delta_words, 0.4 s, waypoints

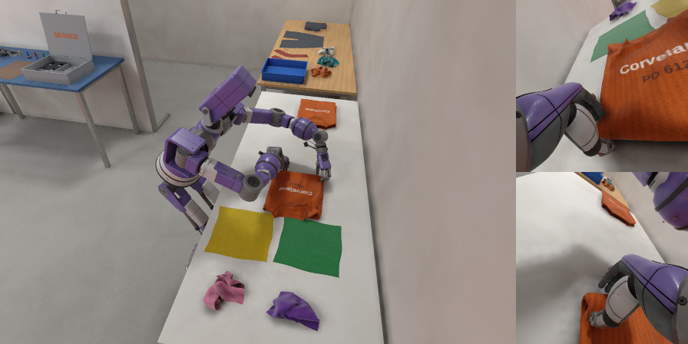R 143 1125 1310, 0 100 0, 54 0 84, 46, tips 15 16 125, 21 77 125, 4 78 126, -13 78 122. L 369 1125 1263, 0 100 0, -24 0 97, 46, tips 15 -17 124, 21 -77 126, 4 -77 125, -13 -78 122. Base. Camera 1956, 1 66 75, 100 -2 0

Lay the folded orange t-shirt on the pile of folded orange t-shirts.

R right 1 down 8 open 1t500500500i500499501m500500500r500500500 L down 7 open 1t500500500i500500499m500500500r500500500
